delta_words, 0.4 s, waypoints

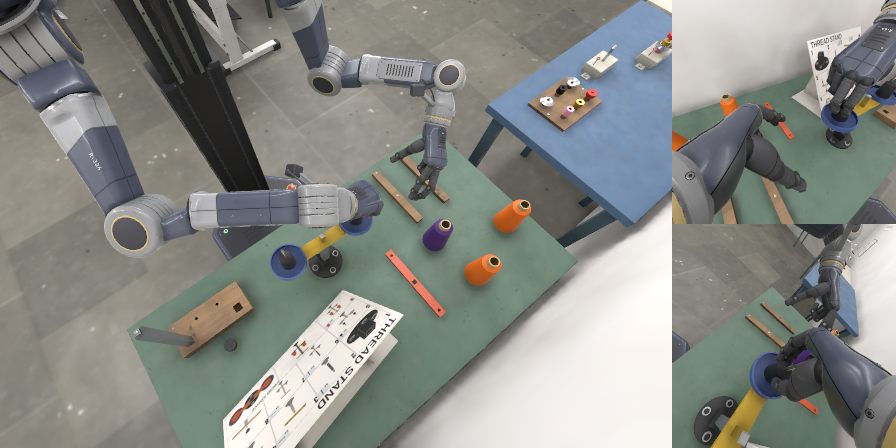R 35 687 331, 0 100 0, 72 0 69, 25, tips 15 26 124, 23 65 125, 6 67 125, -9 40 66, -21 39 59. L 159 697 429, -57 79 -23, -37 0 93, 96, tips 15 11 124, 24 -103 125, 6 -104 125, -10 -40 66, -22 -39 60. Base. Camera 900, -1 92 40, 100 1 0

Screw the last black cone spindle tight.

R down 1 cw 18 close 17t502523493i499488497m500489496r500500496l501500496 L right 0t500499500i500498500m500500500r500500500l500500500 B500500500
